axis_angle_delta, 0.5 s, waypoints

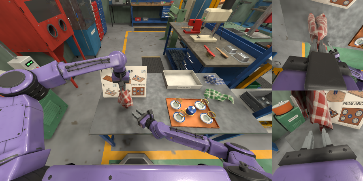R 425 6 942, 68 67 -30, 69 -72 -6, 30. L 518 87 1095, 0 0 -100, 0 -100 0, 10. Base. Head 0 50. Camera 128 0 1541, 64 0 -77, 0 -100 0

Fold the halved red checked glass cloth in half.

right position: -0.2 1.6 0.1; rotation: 0.34 -0.93 0.16 8.2
left position: 1.0 -0.4 0.0; rotation: -0.15 -0.96 -0.25 0.2; gripper: 0.5
base: 0.0 0.0 0.0
